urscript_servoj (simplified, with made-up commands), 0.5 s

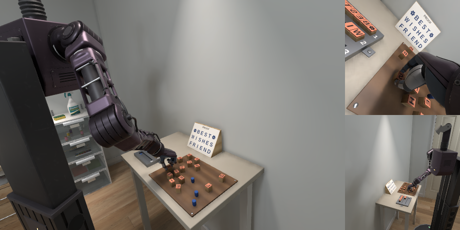R joints -35 35 -11 103 -18 -41 75, 244 -312 23, 0 0 -100, 88 -47 0, 9, tips 13 24 104, 13 53 105, 6 37 59, -8 34 53, -18 33 48. Torso joints 893. Base. Camera -355 -658 491, 85 42 -30, 41 -91 -11
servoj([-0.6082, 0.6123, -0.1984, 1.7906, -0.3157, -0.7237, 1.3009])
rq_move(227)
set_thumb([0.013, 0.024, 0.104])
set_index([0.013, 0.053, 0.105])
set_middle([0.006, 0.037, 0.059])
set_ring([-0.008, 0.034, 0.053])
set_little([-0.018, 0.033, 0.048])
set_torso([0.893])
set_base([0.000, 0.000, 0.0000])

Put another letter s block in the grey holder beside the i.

servoj([-0.5642, 0.6128, -0.2419, 1.9682, -0.2755, -0.9350, 1.2473])
rq_move(255)
set_thumb([0.014, 0.036, 0.101])
set_index([0.015, 0.041, 0.102])
set_middle([0.006, 0.037, 0.055])
set_ring([-0.008, 0.034, 0.050])
set_little([-0.017, 0.033, 0.044])
set_base([0.000, 0.000, 0.0005])
